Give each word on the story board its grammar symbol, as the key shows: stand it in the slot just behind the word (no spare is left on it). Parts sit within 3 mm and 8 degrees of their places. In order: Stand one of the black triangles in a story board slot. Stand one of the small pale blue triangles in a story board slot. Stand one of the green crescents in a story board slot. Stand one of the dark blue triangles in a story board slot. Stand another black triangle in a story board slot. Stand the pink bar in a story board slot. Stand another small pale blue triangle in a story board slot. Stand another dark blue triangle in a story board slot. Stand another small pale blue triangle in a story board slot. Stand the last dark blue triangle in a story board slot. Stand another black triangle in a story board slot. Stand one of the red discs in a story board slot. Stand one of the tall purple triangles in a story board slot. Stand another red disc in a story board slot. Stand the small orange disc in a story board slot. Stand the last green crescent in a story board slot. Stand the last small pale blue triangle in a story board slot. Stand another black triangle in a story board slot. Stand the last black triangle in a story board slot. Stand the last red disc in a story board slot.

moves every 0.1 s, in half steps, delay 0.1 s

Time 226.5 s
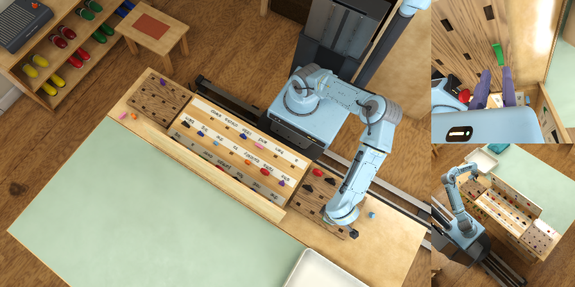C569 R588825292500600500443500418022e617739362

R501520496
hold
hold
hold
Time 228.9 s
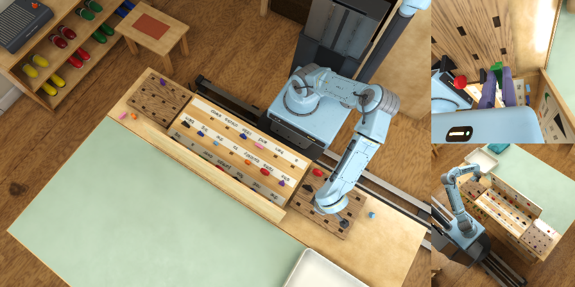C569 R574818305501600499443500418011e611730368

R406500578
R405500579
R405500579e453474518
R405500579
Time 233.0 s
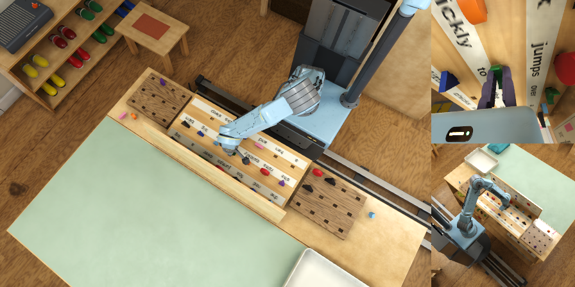C569 R498837367500600499443499418014e554726372

hold
R500498500
R500496500
R500482497
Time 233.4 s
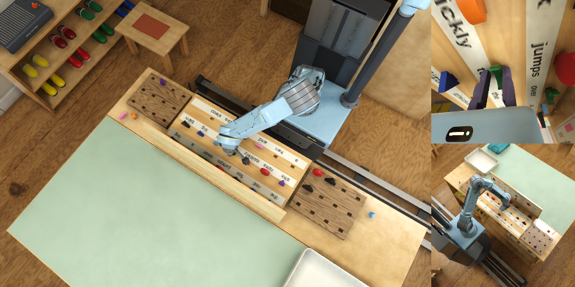C569 R498837367500600499443499418023e554726372

R500458497
R509440495
R531434484500504500500
R558446471500508500500
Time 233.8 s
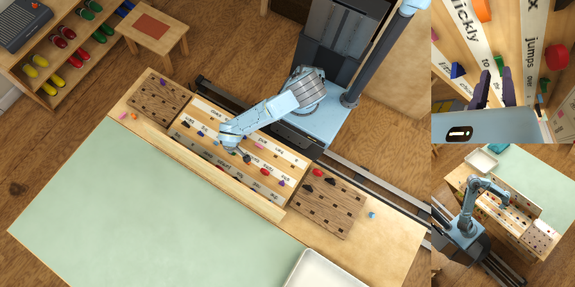C569 R499827366499600499442499418023e558722375

R587470455500512500500
R605492447501514498500
R610500446501516498500
R610500446500516500500
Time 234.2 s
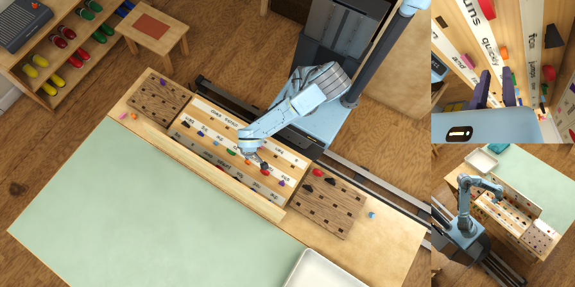C569 R521821354500600500434500425023e579717378

R613500443500514500500e589504499
R611502445500514500500
R610502446500516500500
R610500446500516500500
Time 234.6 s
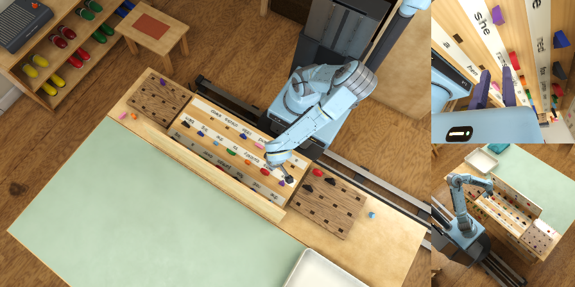C569 R543822344499600500427499432023e593718378

R610500443500514500500
R609500445500514500500
R609500445498514499500
R610500446498514499500
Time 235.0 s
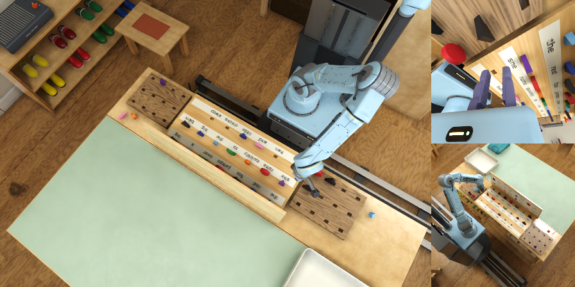C569 R567821331499600500419499441023e611721379

R611502445501516498500
R611502445501516498500
R609500445500514500500
R610500443498514499500
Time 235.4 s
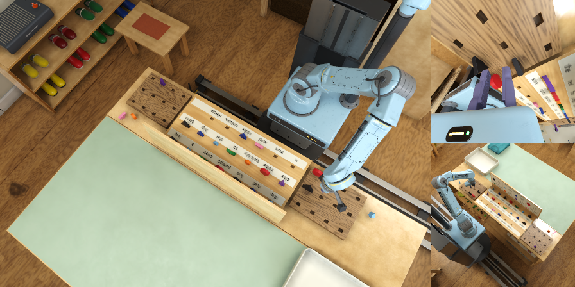C569 R591821319500600500413500451023e626728379

R610500443498514499500
R610500443500516500500
R609500445500516500500e555554491
R605510447498514499500
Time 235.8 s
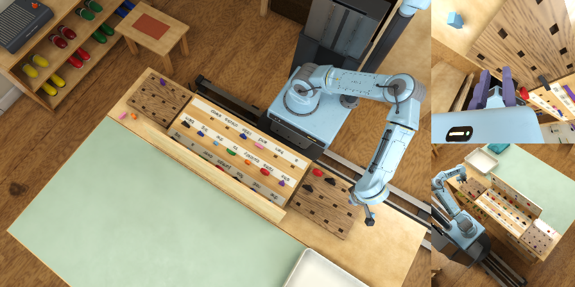C569 R615821307500600500408500461023e638737379

R594524453498512499500
R569538464500510500500
R539546478
R512540492
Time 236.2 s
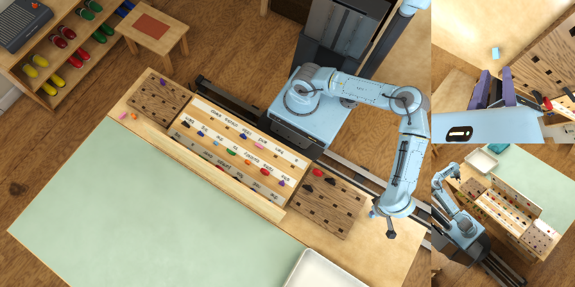C569 R634829298500600501405500469023e648752374

R500520497
hold
hold
hold
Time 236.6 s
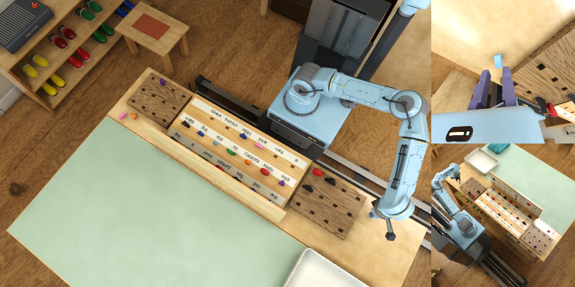C569 R634831297500600500405500469023e649753373

R500512500
R502524501498502499500
R502532501
R502528501
R502520501
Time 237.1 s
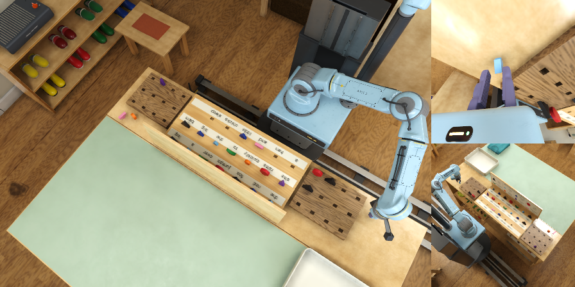C569 R634835298501600500405500470023e649755373

R503512503500500500477
hold
hold
hold
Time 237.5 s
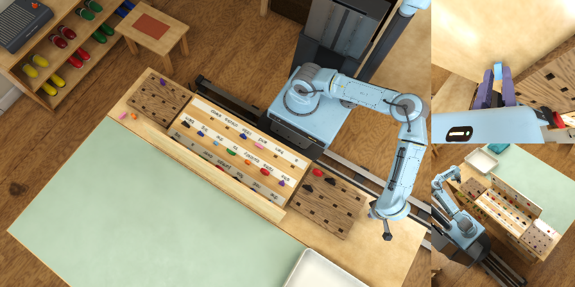C569 R635838298501600500405500470012e650757372

hold
hold
R500496500
R497472500
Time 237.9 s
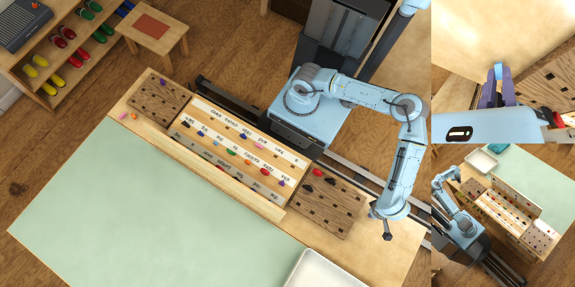C569 R635838298501600500405501470011e650757372

R493444505
R479430516502496501500
R460432529502490501500
R432450547500482500500
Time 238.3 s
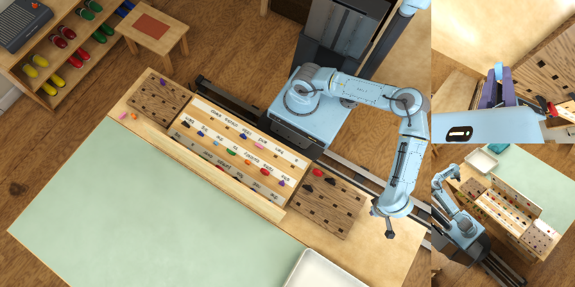C569 R632827300500600500405500468011e646746377

R411472566500474500500
R400488576500472500500
R397496576502472501500e453442528
R396500577502472501500e448446522
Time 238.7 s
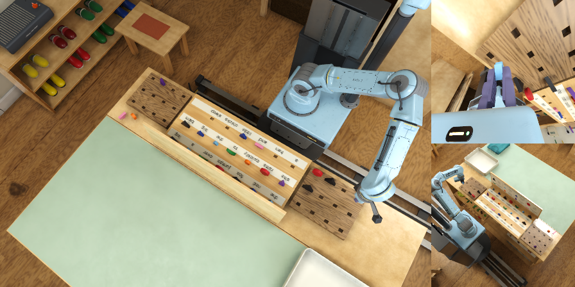C569 R612821314501600499413500451011e636732384

R397502576502472501500e439446520
R396500577500472500500e432448516
R396502577500472500500e428452515
R397500576502474501500e425456515
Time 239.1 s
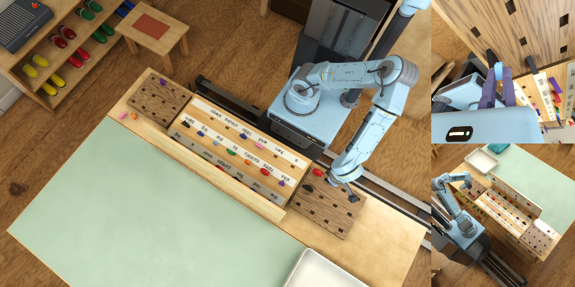C569 R593821329500600499423500436011e626723387

R399502574502474501500e423462514
R401510571502472501500
R413522563500476500500
R443536541500486500500
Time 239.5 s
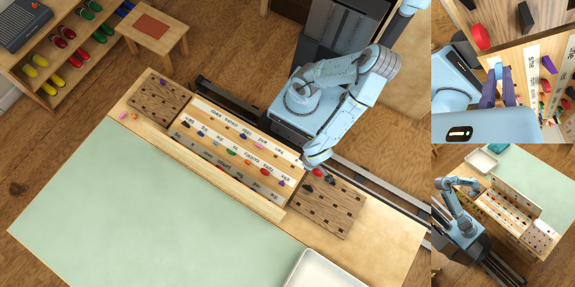C569 R569823347500600500440500420011e606713390

R473542519
R492530506502498501500
hold
R500500500
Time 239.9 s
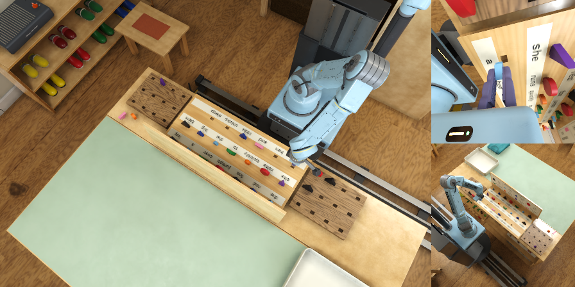C569 R563829351500600500443500418011e602715385

hold
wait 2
R500502500
R497506497
R497508495
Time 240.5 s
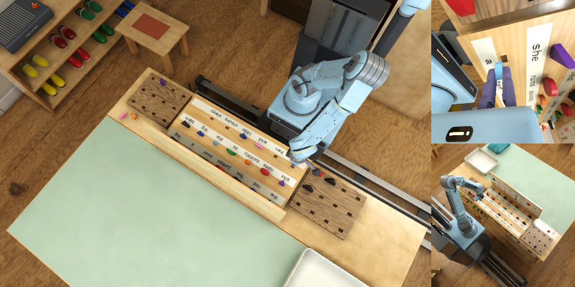C569 R563830351500600500443500418011e602715384

R497508495
R498508496
R495508496
R497508497
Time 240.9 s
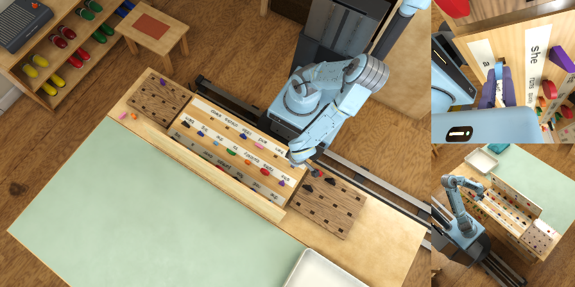C569 R563831350500600500443500418011e602716383

R498508499
R500508500
R500510500
R500512500
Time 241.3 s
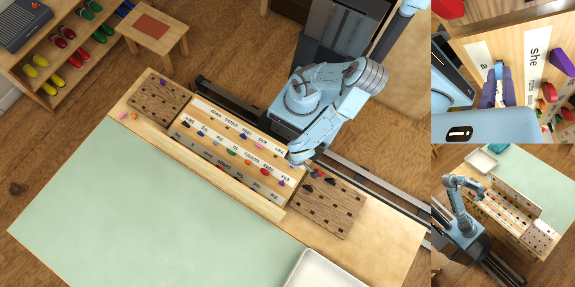C569 R562833350500600500443500418011e601717380

R500512500
R500510500
R500510500
R500512500
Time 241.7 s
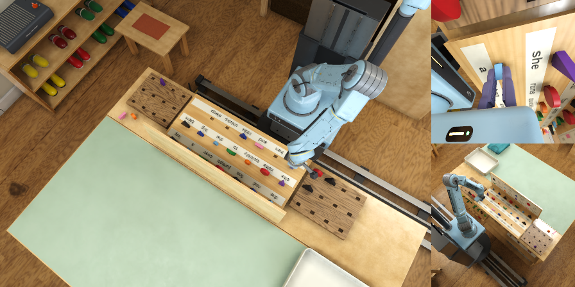C569 R562835350500600500443500418011e601718379

hold
hold
R500500500
hold
hold
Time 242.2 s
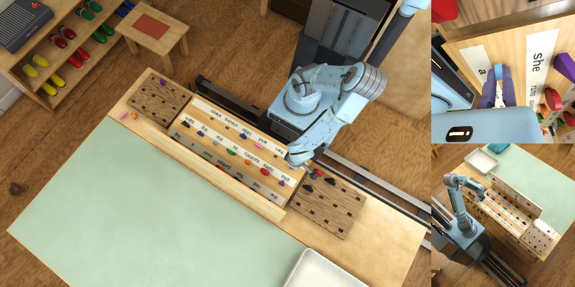C569 R562837350500600500443500418011e600719378

hold
R500500500500500500511
hold
hold
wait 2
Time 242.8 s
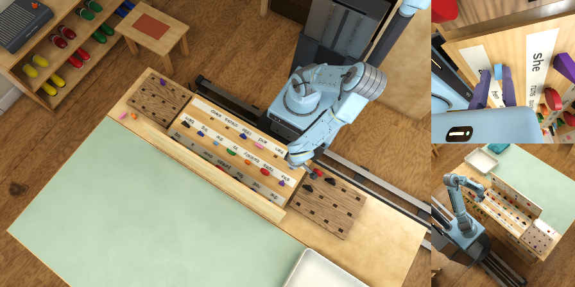C569 R562837350500600500443500418022e600719378

R500500500
R498498499
R500478497
R503452497
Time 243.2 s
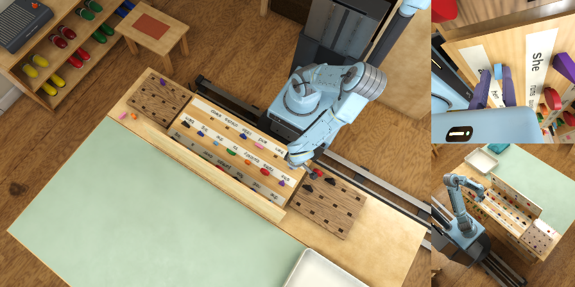C569 R562836349500600500443500418022e600719378

R527444486
R563454469
R591466454
R603478448
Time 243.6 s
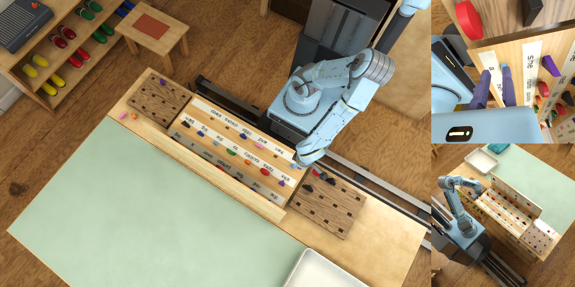C569 R574824343500600500443500418022e610715388

R607486446500502500500
R607488446
R581500459500500500500
R553516474
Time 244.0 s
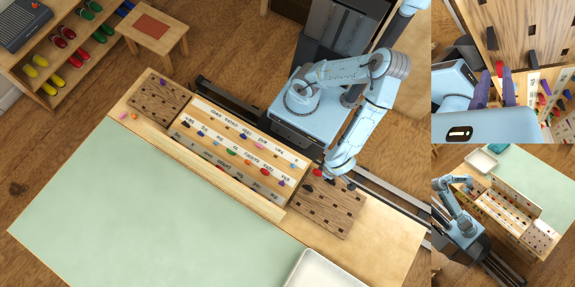C569 R594822333500600500443500418022e620718390

R523518488
R508508496
hold
hold
R498516499
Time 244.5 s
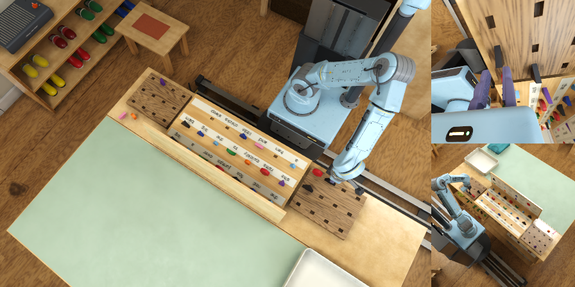C569 R599824331500600500443500418022e624721388

R500532500
R500538500
R500534500
R502524501
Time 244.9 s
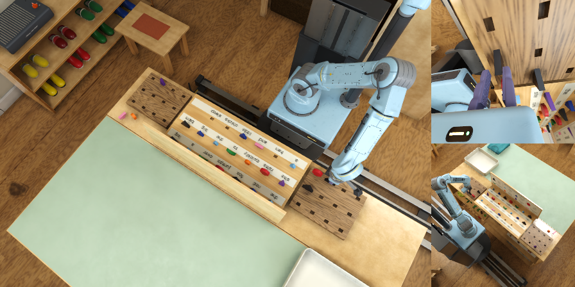C569 R598831331500600500443500418022e625724384

R502514504500500500478
R502506504
hold
hold
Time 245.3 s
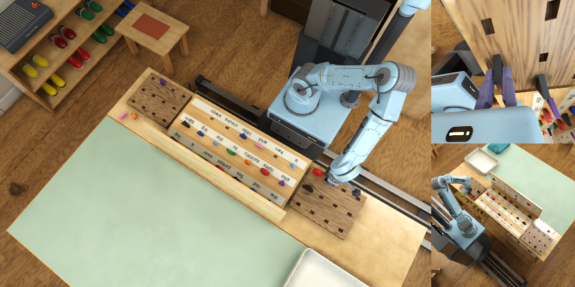C569 R599834331500600500443500418012e626725383

hold
hold
R500496500
R500474500e503492515
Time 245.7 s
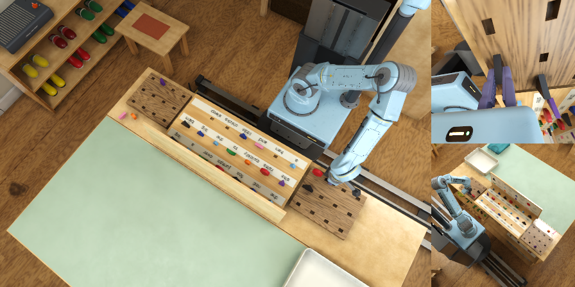C569 R599834331500600500443500418011e626725383

R496448502
R488432508
R472430515
R447442532
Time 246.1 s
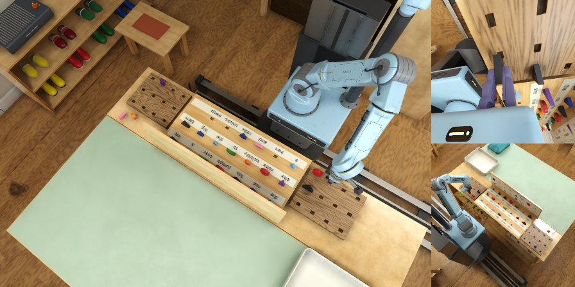C569 R598824332500600500443500418011e624720389

R423460545
R408480554
R402494558
R397500560
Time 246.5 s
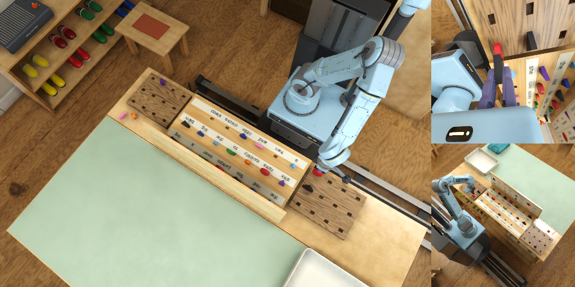C569 R580815343500600500443500418011e609711398

R397500560
R397502560
R402506558
R416526550
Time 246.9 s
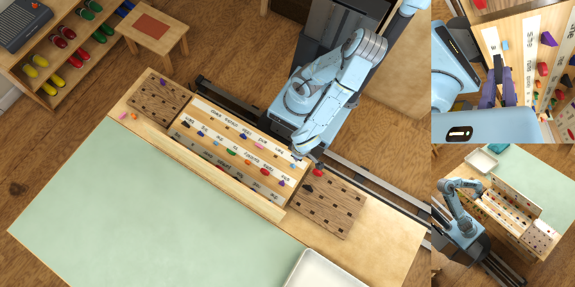C569 R561815354500600500443500418011e599708399

R438546537
R464554522
R484546510
R496526502
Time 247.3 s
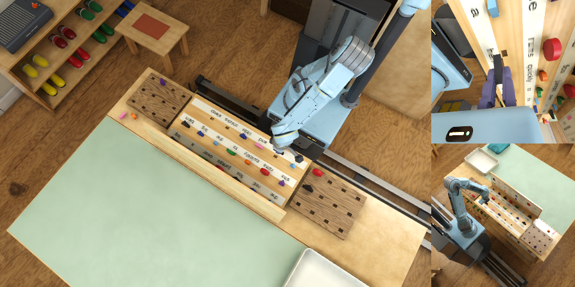C569 R547824363500600500443500418011e590710390

R500508500
hold
hold
hold
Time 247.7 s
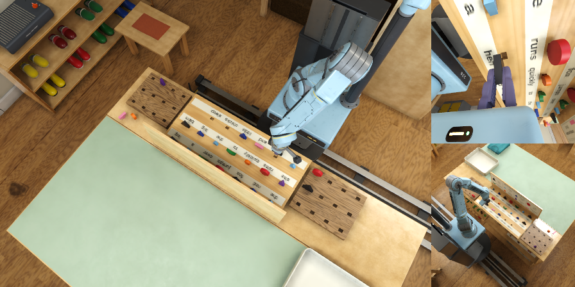C569 R546826363500600500443500418011e590711389

R500504497
R497508495
R495510493500500497500
R495508493
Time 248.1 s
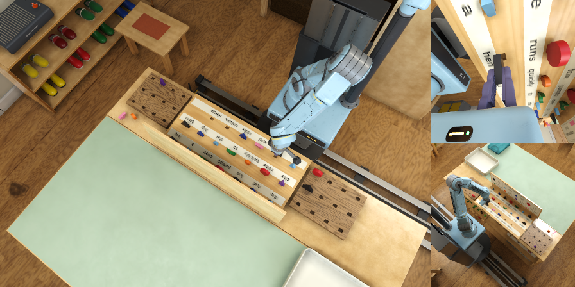C569 R546828362501600500443500418011e589712387

R497508495
R500510497
R500510500
R499510502
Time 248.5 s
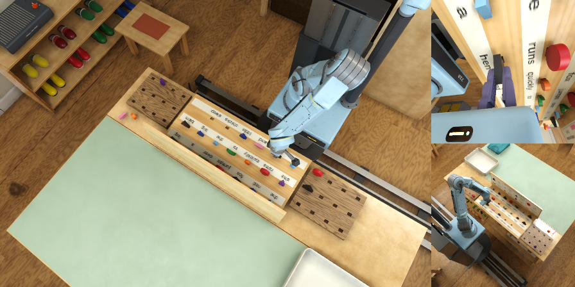C569 R545830361501600500443501418011e588713385

R500512500
R500512500
R500510500
R500510500
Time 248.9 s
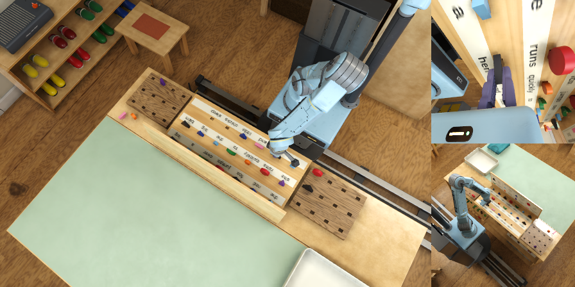C569 R545832361501600500443501418011e587714383

R500512500
R500508500
hold
hold
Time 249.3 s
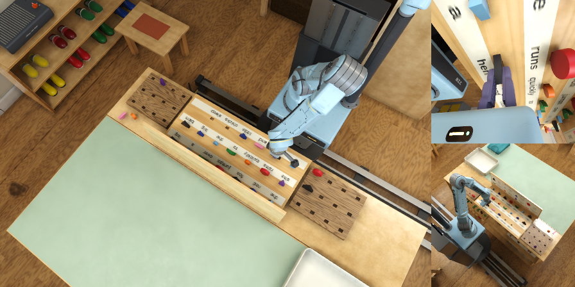C569 R545834361501600500443501418011e586715381

R500502500500500500511
hold
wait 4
R500500500
hold
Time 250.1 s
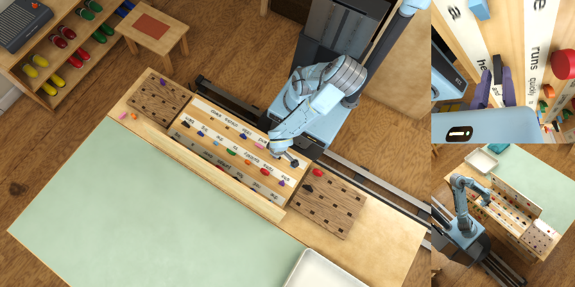C569 R545834361501600500443501418022e586715381

hold
R498496499
R500488497
R500466497
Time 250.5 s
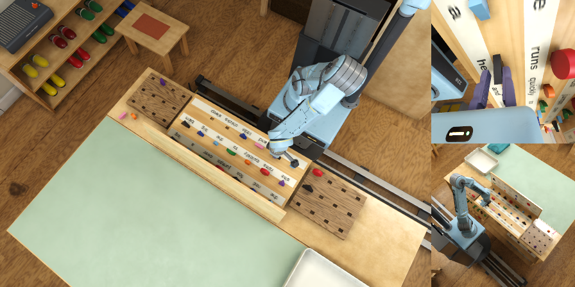C569 R545834361501600500443501418022e586715381

R504448493
R519442477
R537454453
R556476430
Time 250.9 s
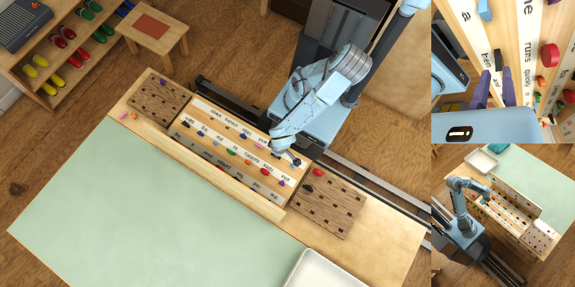C569 R548823358501600500443500418022e593710390

R570494413
R576500409
R576502409499498502500
R573502413
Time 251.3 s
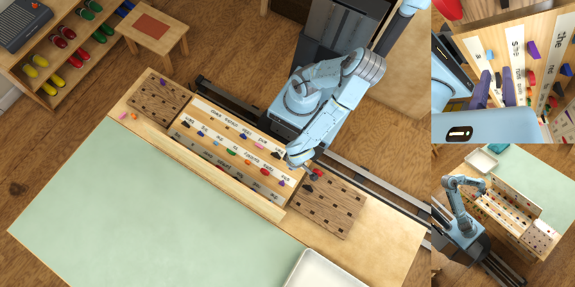C569 R561821342501600500443501418022e601714386

R565506422
R544518448500500500500
R522524471
R506516490
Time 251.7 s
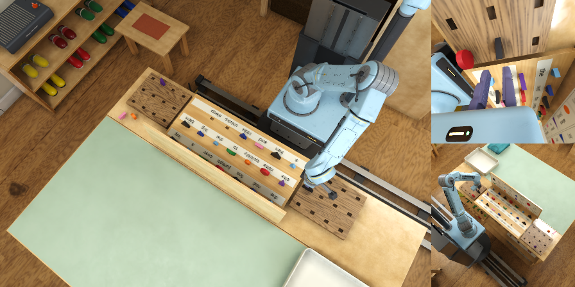C569 R574822326500600500443500418022e610721379

hold
hold
hold
R500516500
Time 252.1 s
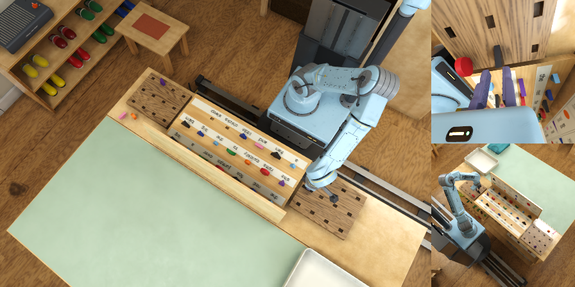C569 R575824324500600500443500418022e611722377

R500532500
R500538500e509520476
R502534501
R502524501
